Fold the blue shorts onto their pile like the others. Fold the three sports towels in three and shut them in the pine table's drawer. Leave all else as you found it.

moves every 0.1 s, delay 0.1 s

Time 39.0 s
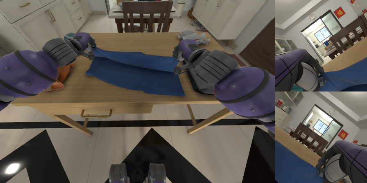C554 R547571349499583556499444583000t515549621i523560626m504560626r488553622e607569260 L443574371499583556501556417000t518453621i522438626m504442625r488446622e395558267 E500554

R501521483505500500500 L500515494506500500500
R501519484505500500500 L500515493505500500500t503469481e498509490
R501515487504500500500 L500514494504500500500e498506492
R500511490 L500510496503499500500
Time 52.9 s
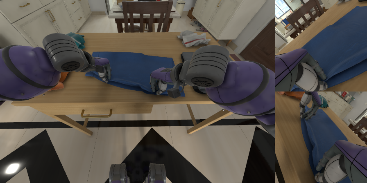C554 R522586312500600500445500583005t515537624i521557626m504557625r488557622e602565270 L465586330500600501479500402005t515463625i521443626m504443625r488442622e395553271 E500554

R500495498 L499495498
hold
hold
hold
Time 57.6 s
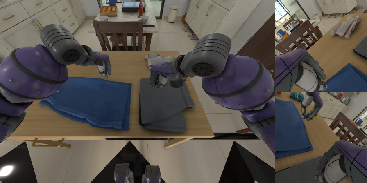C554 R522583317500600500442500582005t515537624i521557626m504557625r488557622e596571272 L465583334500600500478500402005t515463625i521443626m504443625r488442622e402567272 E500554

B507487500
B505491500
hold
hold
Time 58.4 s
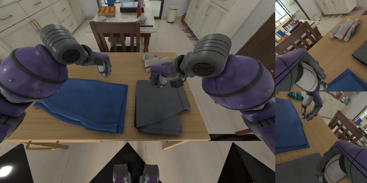C554 R522583317500600500442500582005t515537624i521557626m504557625r488557622e597571273 L465583334500600501478500402005t515463625i521443626m504443625r488442622e403567273 E500554

R490503494500494500500t500497500i500503500m500503500r500503500 L502503499500508500500i500498500m500498500
R484504490500491500500t500495500i500504500m500504500r500505500 L503505499500512500500t500504500i500495500m500496500r500496500
R481505489500489500500t500498500i500502500m500502500r500502500 L503506499500515500500t500502500i500498500m500498500r500499500
R479506488500488500500t500495500i500505500m500505500r500505500 L503506499500517500500t500506500i500494500m500494500r500494500
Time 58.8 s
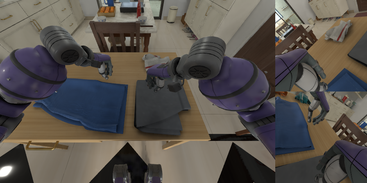C554 R518584314500600500435500576012t515533624i521560626m504560625r488561622e596572273 L466584334500600501466500406011t515466625i521440626m504440625r488440622e403567272 E500554

R479506488500488500500t500498500i500503500m500502500r500502500 L504506498500517500500t500502500i500499500m500498500r500498500
R479506487500488500500t500493500i500507500m500507500r500506500 L505506498500517500500t500506500i500494500m500494500r500493500
R480507487500488500500t500498500i500502500m500502500r500502500 L504507499500517500500t500501500i500499500m500499500r500499500
R479507487500488500500t500493500i500506500m500507500r500507500 L504507499500517500500t500506500i500493500m500494500r500494500
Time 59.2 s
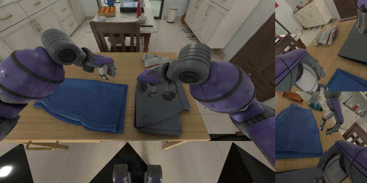C554 R509587309501600501423500564021t515529624i521565625m504565625r488566622e591574275 L468587333500600501444500417020t515471625i521436626m504435625r488435622e401567270 E500554

R479506488499488500500t500498500i500502500m500502500r500502500 L504506499500517500500t500501500i500499500m500499500r500499500
R478506487499487501500t500493500i500507500m500507500r500507500 L504506498500518500500t500507500i500494500m500494500r500494500
R479506488500487501500t500498500i500502500m500501500r500501500 L504506499500518500500t500501500i500499500m500499500r500499500
R480506488500488500500t500493500i500506500m500506500r500506500 L504506499499517500500t500507500i500494500m500494500r500494500
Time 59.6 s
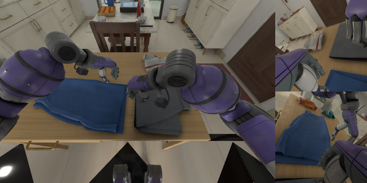C554 R500589304500600500413500549032t515524624i521570626m504571625r488571622e586576277 L470589333500600501425500434029t515475625i521431626m504431625r488430622e401567270 E500554

R479506487500488500500t500498500i500501500m500502500r500501500 L505506499499517500500t500501500i500499500m500499500r500499500
R479506487500488500500t500493500i500507500m500507500r500507500 L504507498500517500500t500506500i500494500m500494500r500494500
R479506487500488500500t500498500i500502500m500502500r500502500 L505507498500517499500t500501500i500499500m500499500r500499500
R479506488500488500500t500493500i500507500m500506500r500507500 L504506498500517499500t500506500i500494500m500494500r500494500
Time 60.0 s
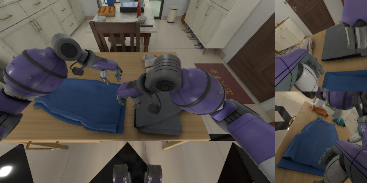C554 R492592299500600500406500533042t515518624i521575626m504576625r488576622e580578280 L471592332500600500411500454037t515479625i521427626m504427625r488426622e402567271 E500554

R480507488500488500500t500498500i500501500m500501500r500501500 L504506499500517500500t501501500i500499500m500499500r500499500
R479507487500488501500t500493500i500506500m500507500r500507500 L504506499500517501500t501506500i500494500m500494500r500494500
R479506487500488501500t501499500i500501500m500502500r500501500 L505506499500517500500t500501500i500499500m500499500r500499500
R479506487499488500500t501494500i500507500m500507500r500507500 L504507498500517500500t500507500i500494500m500494500r500494500
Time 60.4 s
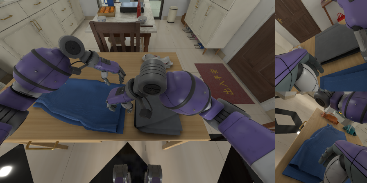C554 R483594294500600500401500517052t514513624i521580626m504580626r488581622e574579281 L473594332500600500403500476046t515483625i521422626m504422625r488422622e405567274 E500554

R480506488500488500500t500498500i500502500m500501500r500501500 L504507498500517500500t500501500i500499500m500499500r500499500
R484505490500490500500t500493500i500507500m500506500r500507500 L503505499500513500500t500507500i500494500m500494500r500494500
R489503493500493500500t500492500i500507500m500507500r500507500 L503503500500509500500t500510500i500490500m500490500r500490500
R494501496 L502502500500505500500m500490500
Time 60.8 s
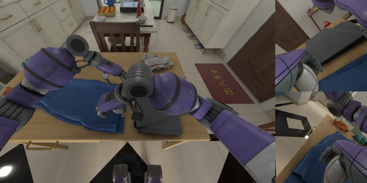C554 R476597289500600500400500502062t515508624i521586626m504585626r488586622e567580283 L475597331500600500400500497055t515488625i521418626m504418625r488417622e408568277 E500554

hold
hold
R500500500
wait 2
L499500499
hold
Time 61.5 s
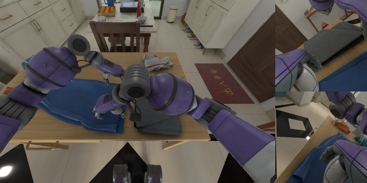C554 R475597288500600500400500500073t515503624i521590626m504591626r488591622e565580284 L475597331500600500400500500072t515497625i521410626m504410625r487409622e409568278 E500554

hold
hold
R499505501 L500504500
R498510501 L499509500
R497516502 L499516500499500501500
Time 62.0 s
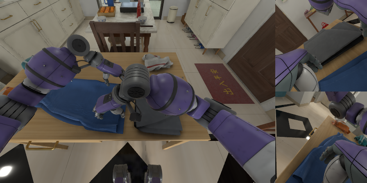C554 R475597289500600500400500500073t515503624i521590626m504591625r488591622e565581283 L475597331500600500400500500072t515497625i521410626m504410625r487409622e409568277 E500554

R496518502 L499519500
R495521503 L499520500
R496520502500499500500 L499519500
R497517502 L499516500
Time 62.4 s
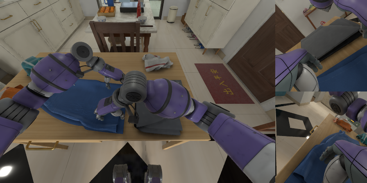C554 R473604289500600500400500500073t515503624i521590626m504591626r488591622e565583281 L474604331499600499400499500072t515497625i521410626m504409625r487409622e409570276 E500554

R498511502 L500511501
R498506501 L500506500
R499502500
hold
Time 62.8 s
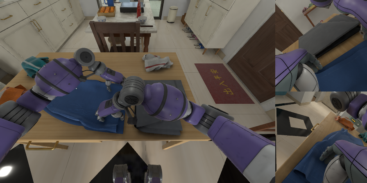C554 R472610290500600500400500499073t515503624i521590626m504591626r488591622e565585279 L474610331500600499400500500072t515497625i521410626m504409625r487409622e410572275 E500554

L500500500
hold
R500501500 L500502500
R500503500 L500503500
R500504500 L500504500
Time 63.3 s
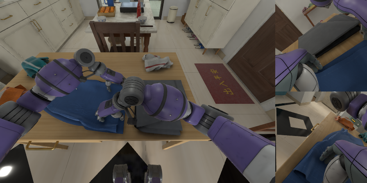C554 R472610290500600500400500499073t515503624i521590626m504591626r488591622e565585279 L474610331499600499400499500072t515497625i521410626m504409625r487409622e410572275 E500554

R500504500 L500504500
R500504500 L500504500
R500504500 L500504500t500501500m500501500r500501500
R500504500 L500504500t500495500i500503500m500502500r500505500
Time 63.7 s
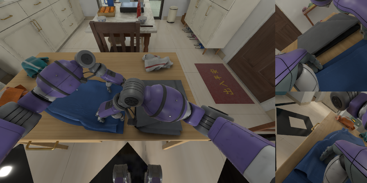C554 R472612290500600500400500499073t515503624i521590626m504590625r488591622e565585279 L474612331500600500400500500072t515497625i521410626m504410625r487409622e410573274 E500554

R501505500 L500505500t501488500i500506500m500504500
R501504500 L500505500t501484500i500508500m500505500
Lt501488500r500503500
Ri500501499 Lt500492500m500504500r500504500
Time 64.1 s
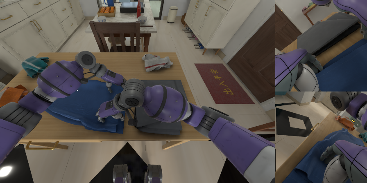C554 R472612290499600500400499499072t515503624i521590626m504590625r488591622e566586279 L474612331500600500400500500062t515491625i521415626m504413625r488414622e410573274 E500554

Rt500503500i500499499m500498500r500498500 L500504500t500495500m500503500r500505500
R500504500t500507500i500498500r500494500 Lt500497500i500501500m500501500r500502500
Rt501519500i500491501m500494500 Lt500501500i500497500m500498500r500497500
R501504500t501526498i500486501m500491500r500495500 Lt500504499i500495499m500496500r500494500
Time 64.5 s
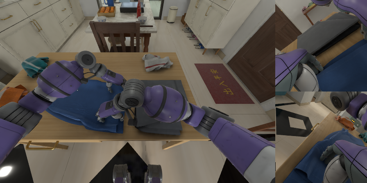C554 R472612290499600500400499499068t515506624i521589625m504589625r488587622e566586278 L474612331499600500400499500059t515490625i521417626m504416625r488418622e410573274 E500554

Rt501517499i500489500r500496500 Lt500504499r500494500
Rt501507499i500491499m500493500r500493500 Lt500505499i500496499m500497500
Ri500492499m500493500r500490500 L499503500i500497500m500497500
Rt500498500r500491500 Lt500504500
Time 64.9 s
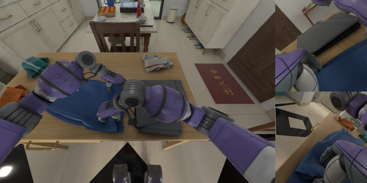C554 R472612290499600500400499499041t516525623i521581625m504581625r488581622e566586278 L474612331500600500400500500066t515493624i521412625m504412625r487411622e410573274 E500554

Rt500497500i500495500m500495500r500494500 Lm500498501
Rr500496500 L499504500
R502505500t500497500i500497500 Lt500499501i500503501m500502501r500502500
Rt500495501i500499500m500500501r500502500 Lt500491500i500506500m500502500r500506500
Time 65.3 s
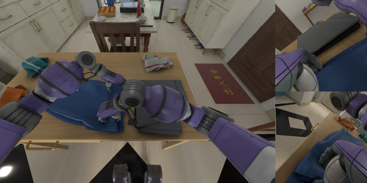C554 R472612290499600500400499499041t516522623i521578625m504578625r488572622e566586278 L474612331500600500400500500069t515495624i521411625m504411625r487411622e410573274 E500554

Rt500490501i500504500m500505501r500510500 Lt501481499i499510500m500505499
Rt500487501i500507501m500508501r500514500 Lt501471496i499515499m500508499
R502504500t500489500i500507500m500508500 Lt502473496i500515499m500509499r500504500
Rt500491499i500508500m501509500 Lt501484498i500510499m500507500r500506500
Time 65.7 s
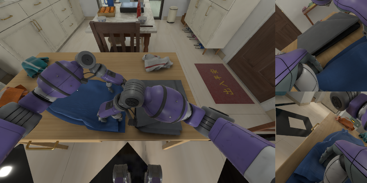C554 R472612290499600500400499499053t515512625i521581625m504581625r488583622e566586278 L474612331499600500400499500044t515479623i520421625m504417624r488417622e410573274 E500554

Rt500494500 Lt500495500i500507500m500506501r500510500
Rt500498500i500506500m501506501 Lt499501501i500504500m500505501r500510500
Rt500502500i500501500m500503501r500497500 Lt499502501i500502500
Rt500512500i500495500m500498501r500493500 Lt499506501i500498500m500499500r500501500
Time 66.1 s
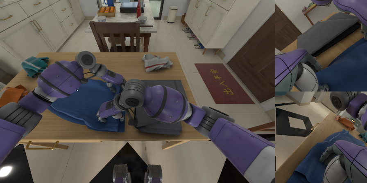C554 R472612290499600500400499499065t515506624i521585625m504586625r488586622e566586278 L474612331500600500400500500029t516471623i521428625m504425625r488427622e410573274 E500554

Rt501523498i500488499m500494500 Lt499513502i500493501m500494501r500493500
Rt502531495i500482498m500491499 Lt499518502i500489501m500491501r500489499
Rt501520496m500492499r500495500 Lt499517501i500490500m500491500r500490499
Rt500507499i500490499m500493500r500492500 Lt500516500i500491500m500493500
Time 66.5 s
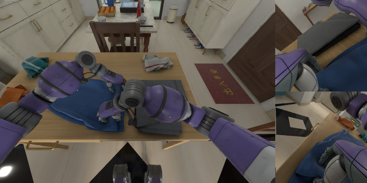C554 R472612290499600500400499499030t516531622i521574624m504578624r488579622e566586278 L474612331500600500400500500045t515481624i521421626m504420625r487420622e410573274 E500554

Rt499496502m500495501r500491500 Lt500513500r500498500
R501504500t499494502i500497501r500492500 L499504499t500511500i501496500m500497500
Rt499495502m500498501 Lt500502500i501502500m500501500r500502500
Rt500493501i500502501m500501501r500501500 Lt501492500i500503500r500505500
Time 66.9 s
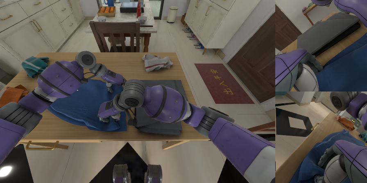C554 R472612290499600500400499499025t516530623i521569624m504573624r488569622e566586278 L474612331500600500400500500062t514492624i521415625m504415625r487416621e410573274 E500554

Rt500488502i500508501m500505501r500508500 L499504500t502477498i500511500m500506500r500504500
Rt500485501i500511501m500508501r500512500 Lt503462492i499519498m500510499
Rt500488501i501512501m500508501r500510499 Lt504460488i499522496m500512498r500502500
Rt499491500i501512501m500508501 Lt502475492m500511498r500507500
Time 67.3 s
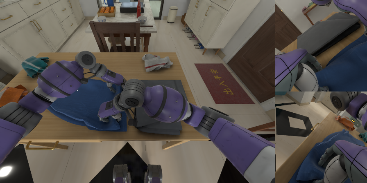C554 R472612290499600500400499499041t515518624i520573625m504576625r488578622e566586278 L474612331499600500400499500027t516467621i521427625m504423624r487420621e410573274 E500554

R500504500t499493500i501512500m500507501 Lt500494499i500508499m500507500r500510500
Ri501511500m500507501r500501500 L500503500t499506504i501502501r500510500
R500504500i501510500 L500504500t498508504i501501501m500502501r500508500
Rt501500500m500505501 Lt498508504m500501501r500506500
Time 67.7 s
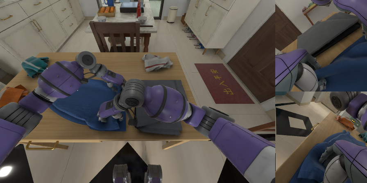C554 R472612290499600500400499499055t515511624i521581625m504581625r488581621e566586278 L474613331500600500400500500010t517457619i520434624m504431624r487429622e410573274 E500554

Rt500504500i500500501m500500501r500498500 Lt498507503i500499501
Rt501510499i500495500m500499500r500495500 Lt499510503i500496501m500497501r500499500
Rt502526496i499485499m500493500 Lt499517503i500491501m500493501r500492500
Rt503540489i499475496m500488498r500496500 Lt499521503i500488501m500490501r500488500
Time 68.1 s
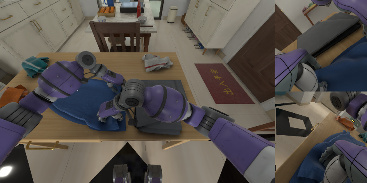C554 R472612290499600500400499499050t515516624i521582625m504580625r488578621e566586278 L475612331500600500400500500017t517464622i521433625m504431624r487432622e410573274 E500554

Rt503534489i499476495m500487498r500496500 L498504499t498520502i500489501m500491501r500490500
Rt501516495i500484497m500490499r500492500 Lt499518501i500491500m500493500
Rt499497503i500495500r500489500 Lt499516500i500494500m500495500
R501503500t499490505i500498501m500497501r500491500 Lt500513500i500495500
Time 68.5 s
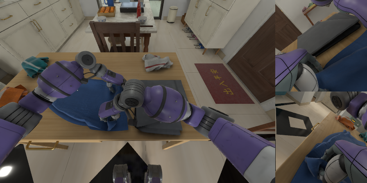C554 R472612290499600500400499499002t517548617i520563623m504567623r488572621e566586278 L474612331500600500400500500045t515482624i521421625m504421625r487421622e410573274 E500554

R501504500t499490505i500499501m500499501r500493500 Lt500511500
Rt499492503m500499501r500495500 L499504500m499499501
Rt499494502i501501501m500499501 Lt501494500i500502500m500501500r500503500
Rt499495502r500497500 Lt502480499i500509500m500504500
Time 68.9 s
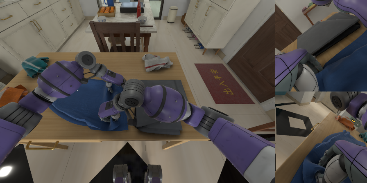C554 R472612290499600500400499499012t516537622i520562624m504565624r488562621e566586278 L474612331500600500400500500056t514490624i521419625m504419625r487421622e410573274 E500554

Lt503467495i500516498m500508499r500503500
Rt500497501i500502501m500500501 Lt503465491i500519497m500510498
Lt502479494m500509498r500506500
Rt500495501i500505501m500503501r500504500 Lt500496499i500506499m500506500r500508500
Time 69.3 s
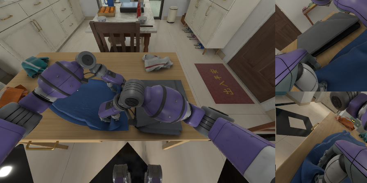C554 R472612290499600500400499499015t515533624i521562624m504564624r488560621e566586278 L474613331500600500400500500013t517459619i521434624m504428623r487424622e410573274 E500554

Rt500489501i500510501m500508501r500511501 L499504500t499505503i500502500m500503501r500509500
R501504500t500486501i500514501m500511501r500511500 Lt499507504i500500501
Rt500487500i501514501m500511501r500512500 Lt499508503m500500501r500505500
R500504500t500489500i501513501m500511501 Lt499507503i500499501
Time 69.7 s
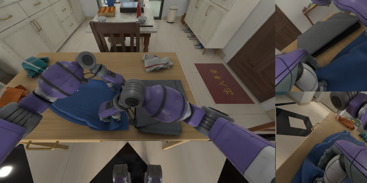C554 R472612290499600500400499499031t515523624i520568624m504570624r488570622e565586279 L474613331500600500400500500012t517462621i521436624m504432624r487433622e410573274 E500554

Rt500492500i501512501m500509501r500505500 Lt498507502m500500501r500504499
Ri501510501 Lt498506502i500498501
Rt500501500i500503501m500501501r500498500 Lt499506502
Rt500513498i500497500m500499500r500495500 Lt499508502i500497501m500498501r500498500
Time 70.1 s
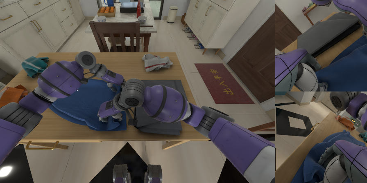C554 R472612290499600500400499499046t515515624i521575625m504577624r488576622e566586279 L474613331500600500400500500015t517464622i521435624m504433624r487436622e410573274 E500554

R500504500t502528494i500488498m500494499 Lt499512502i500494501m500495501r500493500
Rt503540487i499480495m500490498 L499504500t498514502i500492501m500494501r500490500
Rt503532488i499480495m500490498r500498500 Lt498514502i500492501m500494501
Rt501513496i500488498m500493500r500495500 Lt498513501i501493500m500495500
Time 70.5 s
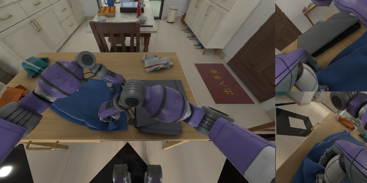C554 R472612290499600500400499499005t517546617i520563622m504569623r488571622e566586278 L474612331500600500400500500028t516473623i521430625m504429625r487428622e410573274 E500554

Rt500499502i500494500r500494500 Lt499511501i501495500
R501503500t499493504i500497501m500498501r500494500 Lt499510501i501496500m500497500
R501504500t499493504i500498501m500499501r500495500 L498504499
R501505500t499493503i500500501r500496500 Lt500507501
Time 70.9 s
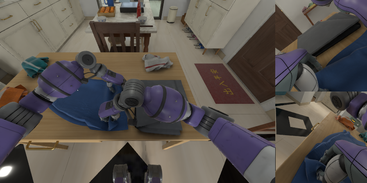C554 R472612290499600500400499499006t516543620i520562624m504565624r488565622e566586278 L475612331500600500400500500040t514480624i521425625m504425625r487426622e410573275 E500554

Rt499495502r500497500 Lt500501500i500501500m500501500r500502500
Rt499494502i501503501m500501501r500501500 Lt501492499i499504500r500504500
R501504500t500489502i501507501m500504501r500506500 Lt503475494i499513498m500507499
Rt500486502i501510501m500506501r500510500 Lt505460486i499521494m500511497
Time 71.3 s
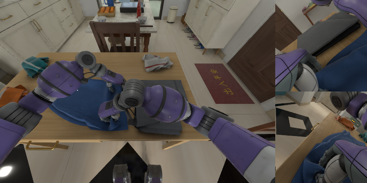C554 R472612290499600500400499499013t515535623i521561624m504565624r488563622e566586278 L474612331499600500400499500038t514479624i521426625m504425625r487428622e410573274 E500554

Ri500510501m500507501 Lt505462484i500522493m500513496r500503500
Rt500491501i500511502m500507502 L500503500t502481492i500514496m500509498r500505500
Rt499493501i500510502 L500503500t500493498i500509498m500505500r500506500
Rt499494500i501510502m499506502 Lt499500502i500505500m500502501r500505500
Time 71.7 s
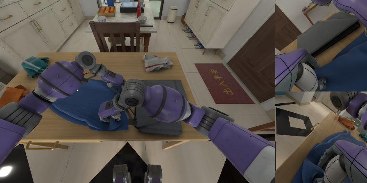C554 R472612290500600500400500499028t515524624i521566624m504569624r488572622e566586278 L474613331500600500400500500005t517456618i521437623m504435623r487432622e410573274 E500554

Rt500495500i501511502 L499504500t499504502i500503500r500505500
R500504500m499505502 L499505500t499505503m500501501r500504500
Rt500502500i500504501m500500501r500498500 L499505500t499505502i500502500r500504500
R500504500t501514498i500495499m500498500r500494500 Lt498507503i500500501m500499501r500501500
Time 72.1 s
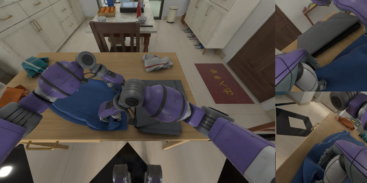C554 R472612290499600500400499499037t515519624i521571625m504572625r488572622e565586279 L474613331500600500400500500007t517459621i521438624m504436624r487437622e410573274 E500554

Rt502529492i500485496m501493498 Lt498512503i500496501m500496501r500496500
Rt504539484i500478493m501489496 L498504499t498515503i500494501m500495501r500493499
Rt503525490i500483495m500491498r500496500 Lt498515503i500493501m500495501r501493499
Rt501507498i499492498m500496500r500496500 Lt499514502i500494501m500496501
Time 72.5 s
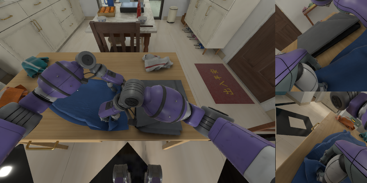C554 R472612290500600500400500499003t517544618i521560623m504565623r488566622e566586278 L474612331500600500400500500015t516465623i521435625m504434625r487434622e410573274 E500554

R501503499t500498502i499496500m500498501r500496500 L499505500t499512502i500495501m500497501r500499500
R501504500t499496503i500497501r500496500 Lt499511501
Rt499495503i500498501m500499501r500496500 L499504500t499509501m500498500
Rt499495502
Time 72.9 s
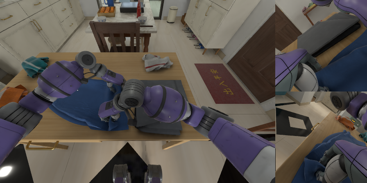C554 R472612290499600500400499499005t516541621i521559624m504562624r488561622e565586279 L474612331500600500400500500030t515476624i521431626m504431625r487430621e410573274 E500554

Rt500496501i500500501r500498500 Lt500501501i500502500m500502500r500502500
Rt500496501i500502500m500501500r500501500 Lt501493499i500505499m500502500r500506500
Rt500493502i500505501m500503501r500505500 Lt503476493i500514496m500507498
Rt499491502i500508501m500504501r500508500 Lt505461484i499522492m500511496
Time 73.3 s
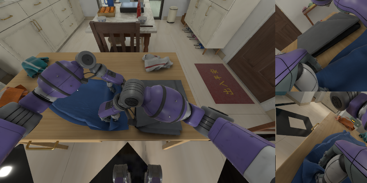C554 R472612290499600500400499499010t516536623i521559624m504562624r488559622e565586279 L474612331500600500400500500028t515475624i521433625m504432625r487434621e410573275 E500554

R502504500m500504501r500507500 Lt504465485i499520493m500510496r500503500
Rt500494501i501509502m500505502 Lt502482492i499512496m500506498r500503500
Rt500495501i501509502 L500503500t501489497i500510498m500504500r500504500
R500504500i501509502m500504502 L500504500t500496500i500507499m500502501r500504500
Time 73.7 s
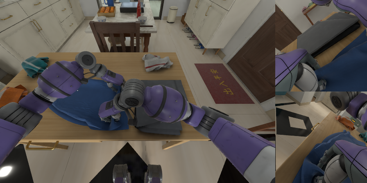C554 R472612290499600500400499499020t515529624i521562624m504565624r488567622e566586278 L474613331500600500400500500004t516458620i520440624m504438623r487438622e410573274 E500554

Rt500496500i501509502m499504502 Lt500499501i501505500r500504500
R500504500i501509502m499504502 Lt499500501r500505500
Rt500501500i500503501m500500501r500498500 Lt499501501i500503500
Rt501511498i500498500m500499500r500494500 Lt499502501i500501500m500500501r500501500
R500504500t502522494i499491497m500495498 Lt499506502i500498500m500498501r500496500
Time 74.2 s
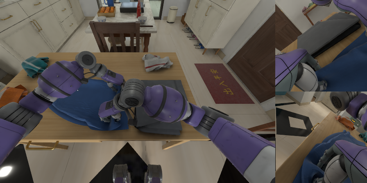C554 R472612290499600500400499499025t515525624i521565625m504566625r488567622e566586279 L474612331500600500400500500006t517461622i521441625m504439624r487442622e410573274 E500554

Rt503530488i499486495m500493497 L498504500t499509502i500495500m500497501r501493499
Rt502521492r500498500 Lt498509502m500497501
Rt501508497i500493498m500498499 Lt498510502i500495501m500497501
R501503500t500504499i500495499m500499500r500499500 Lt498509502r500499500
